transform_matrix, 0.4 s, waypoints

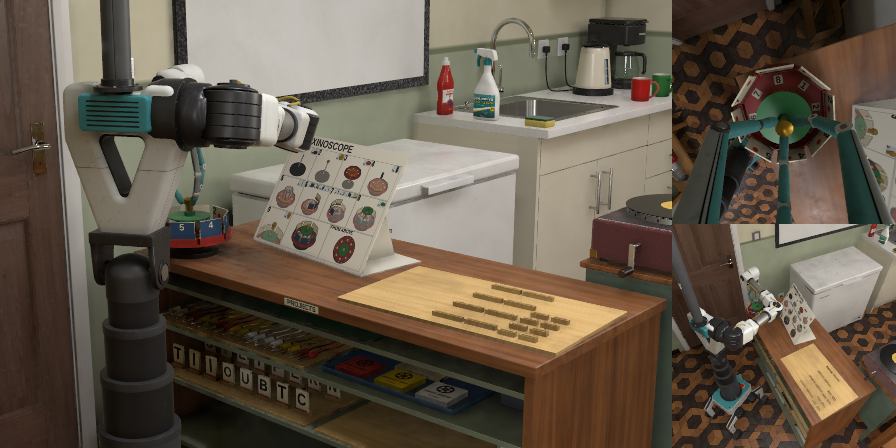R 583 112 952, 0 0 -100, 26 -97 0, 22, tips 0 -17 199, 15 9 199, -16 9 199. Base. Camera -1814 -867 1543, 94 24 -25, 24 -97 0
matrix: 0.966 0.260 -0.002 0.583 0.260 -0.966 0.002 0.112 -0.001 -0.003 -1.000 0.952; gripper: 0.022; thumb: 0.000 -0.017 0.199; index: 0.015 0.009 0.199; middle: -0.016 0.009 0.199
base: 0.000 0.000 0.000

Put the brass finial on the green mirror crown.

matrix: 1.000 0.026 -0.002 0.583 0.026 -1.000 0.003 0.112 -0.002 -0.003 -1.000 0.952; gripper: 0.008; thumb: 0.001 -0.003 0.195; index: -0.006 0.000 0.191; middle: 0.004 -0.001 0.191
